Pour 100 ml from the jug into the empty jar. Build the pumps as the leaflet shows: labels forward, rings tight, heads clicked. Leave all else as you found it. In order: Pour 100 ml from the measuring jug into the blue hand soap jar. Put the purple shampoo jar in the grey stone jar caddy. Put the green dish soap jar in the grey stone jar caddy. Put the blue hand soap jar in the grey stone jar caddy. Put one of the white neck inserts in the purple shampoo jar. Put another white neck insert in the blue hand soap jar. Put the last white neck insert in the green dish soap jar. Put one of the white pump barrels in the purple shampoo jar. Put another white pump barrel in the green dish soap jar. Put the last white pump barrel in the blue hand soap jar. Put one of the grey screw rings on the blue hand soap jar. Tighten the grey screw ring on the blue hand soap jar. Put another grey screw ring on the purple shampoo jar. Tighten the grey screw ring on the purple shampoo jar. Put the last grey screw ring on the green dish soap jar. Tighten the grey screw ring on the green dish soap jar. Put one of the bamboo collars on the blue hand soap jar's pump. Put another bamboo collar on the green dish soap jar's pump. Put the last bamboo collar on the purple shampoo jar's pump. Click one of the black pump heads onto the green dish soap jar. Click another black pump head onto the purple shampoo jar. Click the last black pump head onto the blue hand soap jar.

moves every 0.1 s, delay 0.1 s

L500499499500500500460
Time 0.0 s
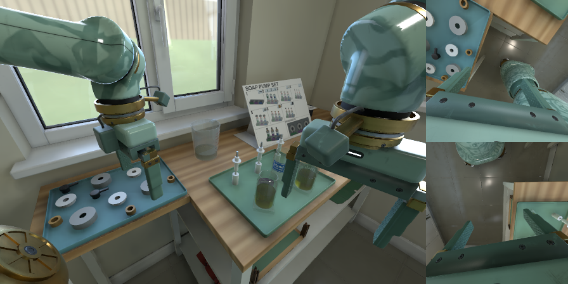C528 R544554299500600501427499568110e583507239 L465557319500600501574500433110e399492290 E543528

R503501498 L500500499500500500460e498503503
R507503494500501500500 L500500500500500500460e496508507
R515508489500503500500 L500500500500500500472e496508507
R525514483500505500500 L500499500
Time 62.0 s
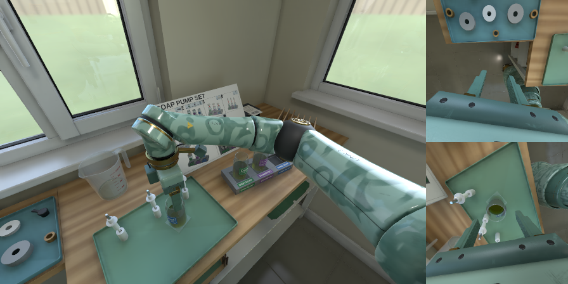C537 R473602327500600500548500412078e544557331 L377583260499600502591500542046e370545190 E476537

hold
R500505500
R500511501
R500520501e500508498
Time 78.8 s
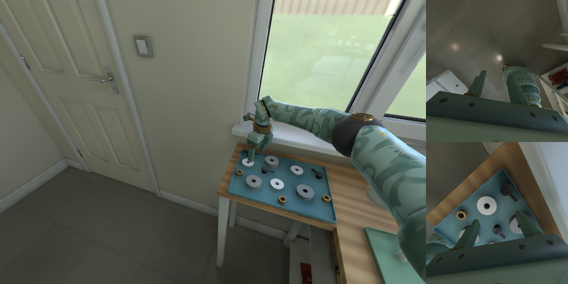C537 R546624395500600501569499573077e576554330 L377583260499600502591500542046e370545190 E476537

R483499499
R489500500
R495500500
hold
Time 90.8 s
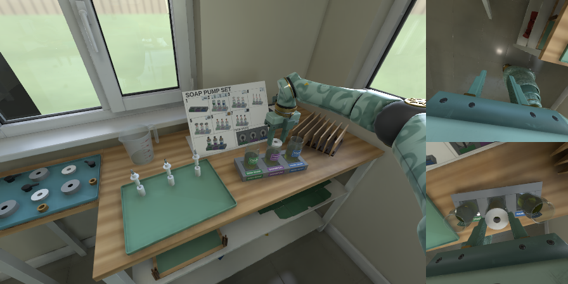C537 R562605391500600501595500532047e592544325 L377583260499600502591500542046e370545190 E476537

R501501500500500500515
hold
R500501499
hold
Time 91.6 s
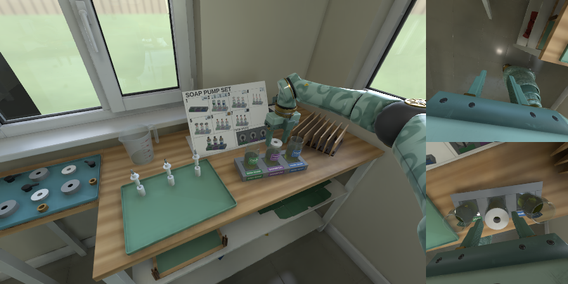C537 R562605391500600501595500532062e592544325 L377583260499600502591500542046e370545190 E476537

hold
R500499500
hold
hold
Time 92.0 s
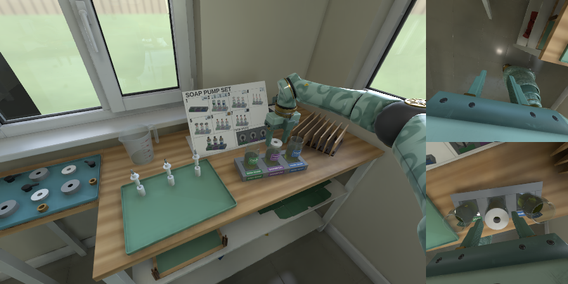C537 R562605391500600501595500532062e592544325 L377583260499600502591500542046e370545190 E476537

hold
R500494499
R500488499
R501481500
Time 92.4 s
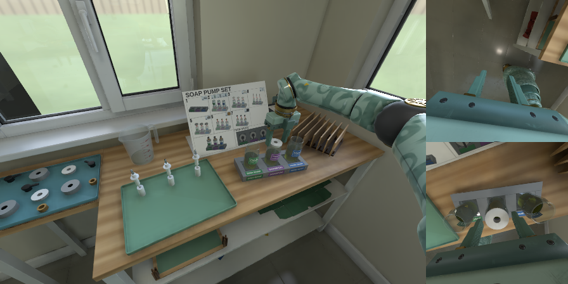C537 R562604391500600501595500533062e592543325 L377583260499600502591500542046e370545190 E476537

R501476500
R500479501
R500487502
R500494502
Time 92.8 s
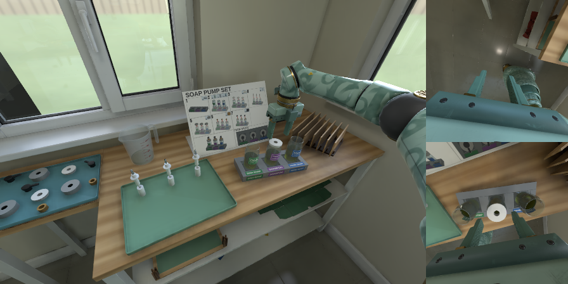C537 R562596391500600501595500532062e592539325 L377583260499600502591500542046e370545190 E476537

hold
hold
hold
B501501501
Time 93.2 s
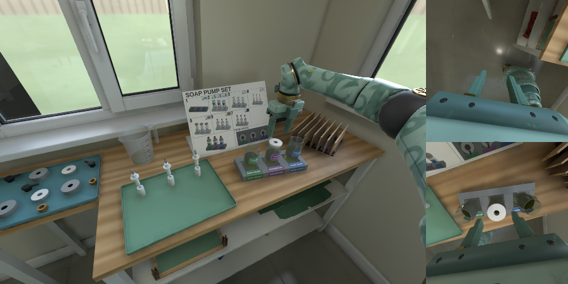C537 R562595392500600501595500532062e591539325 L377583260499600502591500542046e370545190 E476537

B503502505
B505504511
B508506517
R499499499 B511509522
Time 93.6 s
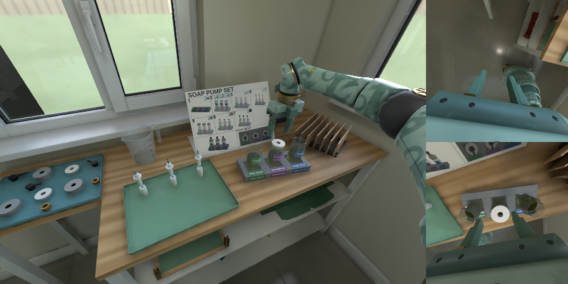C537 R562595392500600501595500532062e590539326 L377583260499600502591500542046e370545189 E476537

B513511528
B515513533
B518515538
B520517542
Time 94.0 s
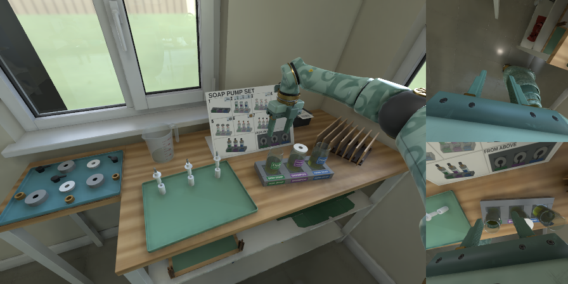C537 R562595392500600501595500532062e589539327 L377583260499600502591500542046e370545188 E476537

B522519546
B523520548
B525521552
B525522553
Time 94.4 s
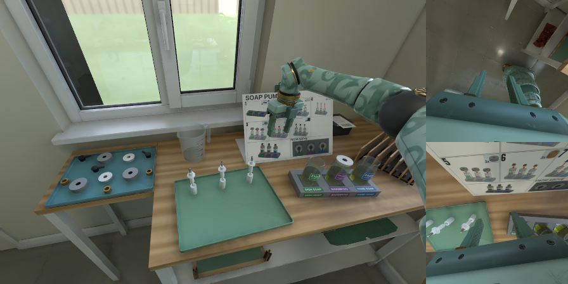C537 R562595392500600501595500532062e591539325 L377583260499600502591500542046e370545190 E476537

B526523555
B526523556
B526523557
B526522555
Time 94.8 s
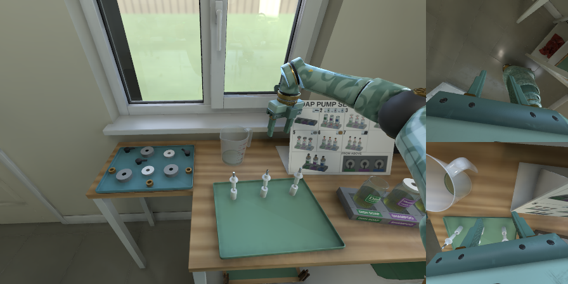C537 R562595392500600501595500532062e587539328 L377583260499600502591500542046e369545187 E476537

R500499499500501500500 B526522554
B525522553
B524521551
B523520548
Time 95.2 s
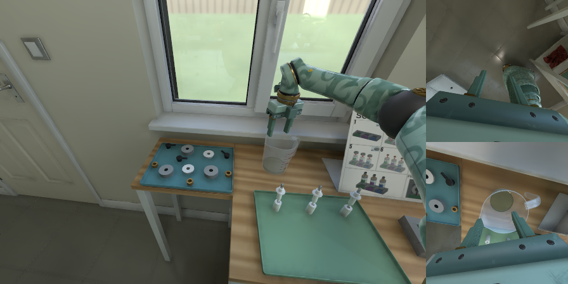C537 R562595392500600500595500532062e591539325 L377583260499600502591500542046e370545189 E476537

B521518545
B519516541
B517514536
B515513532
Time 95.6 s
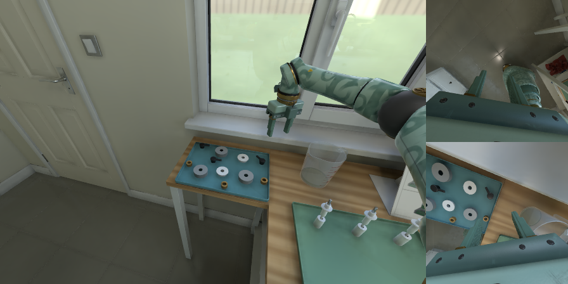C537 R562594392500600500595500532062e591539325 L377583260500600502591500542046e371545189 E476537

B513511526
B510508521
B507506515
B504504510
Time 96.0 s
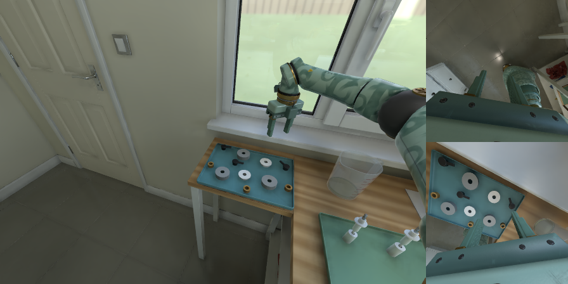C537 R562594392500600501595500532062e591539325 L377583260500600502591500542046e371545190 E476537

hold
hold
hold
R501500500
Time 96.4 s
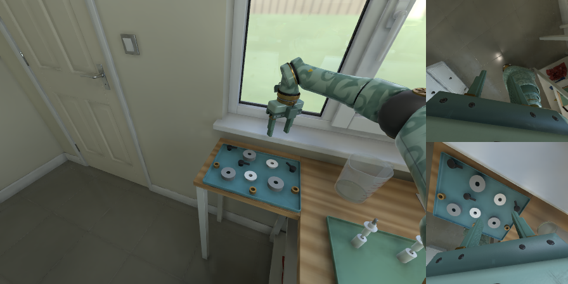C537 R562594392500600501595500532062e591539325 L377583260499600502591500542046e370545190 E476537

hold
hold
hold
R504503501
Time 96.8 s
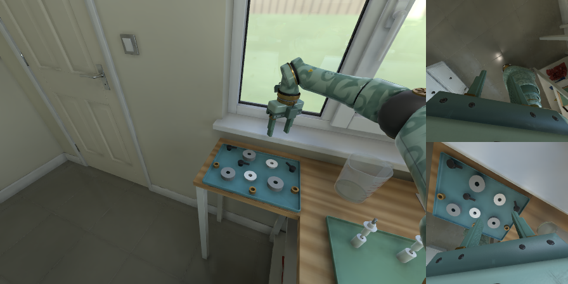C537 R562595392500600501595500532062e591539325 L377583260499600502591500542046e370545190 E476537

R506508502
R506517501500501500500
R504527501
R503539501500501500500
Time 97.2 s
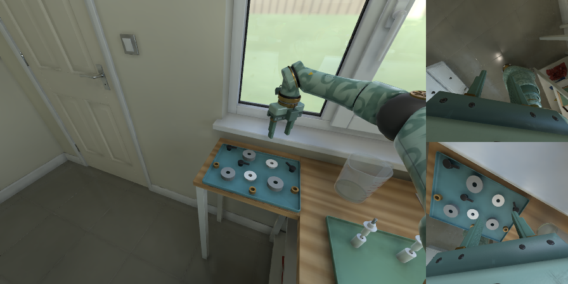C537 R564598392500600501595500531062e591541325 L377583260499600502591500542046e370545190 E476537

R501546500500501500500
R501544500
R501537500
R500526500
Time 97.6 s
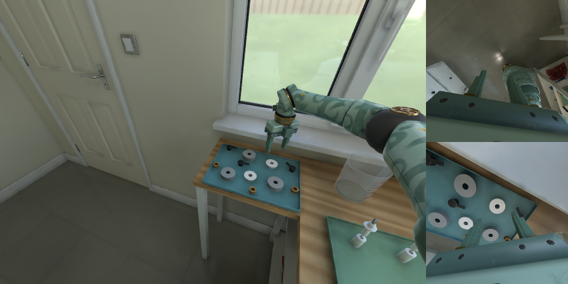C537 R565616393500600500595500530062e589549326 L377583260499600502591500542046e370545190 E476537

R500516499
R501507499
hold
R500499500
